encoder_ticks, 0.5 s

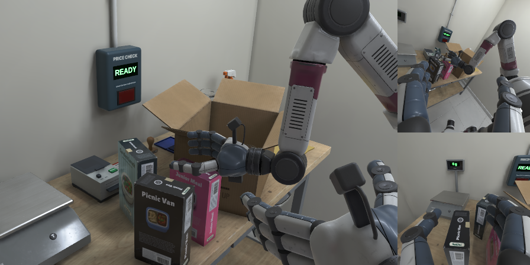R joints 139 10 4 135 25 83 74, 559 -351 323, 88 -45 -12, -45 -89 7, 89, tips 0 -54 146, 23 52 147, 0 52 147, -23 52 147. L joints 137 52 44 111 28 -47 11, 459 72 487, -2 -99 -11, -92 -3 40, 126, tips 0 76 145, 23 -74 147, 0 -74 147, -23 -74 147. Torso joints 339. Camera 651 403 708, -14 -91 -40, -99 13 7
3632,2163,2097,3581,2329,2996,2894,89,0,-54,146,23,52,147,0,52,147,-23,52,147,3609,2645,2553,3306,2362,1519,2174,126,0,76,145,23,-74,147,0,-74,147,-23,-74,147,339

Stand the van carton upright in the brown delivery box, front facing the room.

3722,2195,2149,3500,2554,2687,2728,90,0,-55,146,23,53,147,0,53,147,-23,53,147,3609,2645,2553,3306,2363,1519,2174,126,0,76,145,23,-74,147,0,-74,147,-23,-74,147,339
